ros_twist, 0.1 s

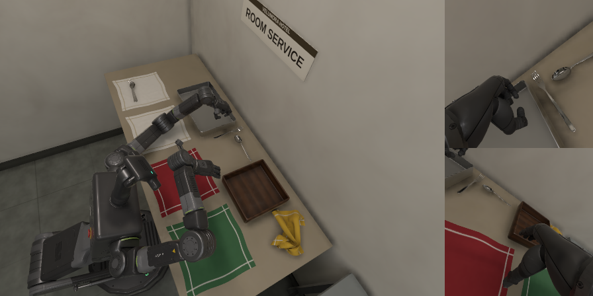R 503 36 938, 0 0 -100, 100 0 0, 96, tips 15 -12 123, 21 106 124, 4 106 125, -13 107 122, -28 104 102. L 716 390 885, 0 0 -100, -99 -13 0, 11, tips 17 -28 107, 17 -66 108, 6 -44 74, -10 -40 66, -21 -39 60. Base. Camera 354 -429 1875, 24 51 -82, 94 -32 8

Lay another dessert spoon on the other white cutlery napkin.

right_twist: {linear: {x: 0.000, y: 0.000, z: 0.000}, angular: {x: 0.00, y: 0.00, z: 0.00}}
right_gripper: {position: 0.096}
right_thumb: {thumb_x: 0.000, thumb_y: 0.000, thumb_z: 0.000}
right_index: {index_x: 0.000, index_y: 0.000, index_z: 0.000}
right_middle: {middle_x: 0.000, middle_y: 0.000, middle_z: 0.000}
right_ring: {ring_x: 0.000, ring_y: 0.000, ring_z: 0.000}
right_little: {little_x: 0.000, little_y: 0.000, little_z: 0.000}
left_twist: {linear: {x: 0.104, y: -0.191, z: -0.030}, angular: {x: 0.00, y: 0.00, z: 0.00}}
left_gripper: {position: 0.011}
left_thumb: {thumb_x: 0.000, thumb_y: 0.000, thumb_z: 0.000}
left_index: {index_x: 0.000, index_y: 0.000, index_z: 0.000}
left_middle: {middle_x: 0.000, middle_y: 0.000, middle_z: 0.000}
left_ring: {ring_x: 0.000, ring_y: 0.000, ring_z: 0.000}
left_little: {little_x: 0.000, little_y: 0.000, little_z: 0.000}
cmd_vel: {linear: {x: 0.000, y: 0.000}, angular: {z: 0.00}}
